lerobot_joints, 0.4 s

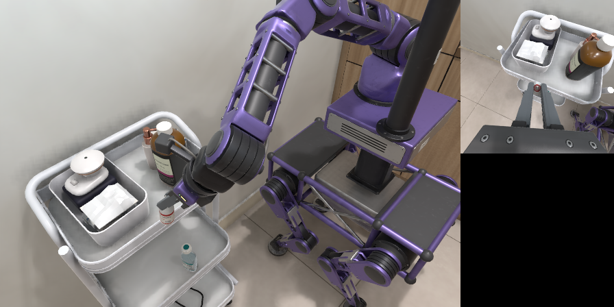R joints -74 60 45 64 98 -80 109, 107 686 908, 61 21 -76, 32 -95 -1, 14. Torso joints 46. Camera -287 850 1404, 55 -47 -69, -68 -73 -5
{"j1.pos": -73.7, "j2.pos": 60.1, "j3.pos": 45.3, "j4.pos": 64.1, "j5.pos": 98.2, "j6.pos": -79.9, "j7.pos": 109.0, "grip.pos": 18, "t1.pos": 45.6}

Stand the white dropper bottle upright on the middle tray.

{"j1.pos": -73.5, "j2.pos": 62.1, "j3.pos": 43.8, "j4.pos": 77.9, "j5.pos": 92.1, "j6.pos": -75.2, "j7.pos": 122.2, "grip.pos": 0, "t1.pos": 45.8}
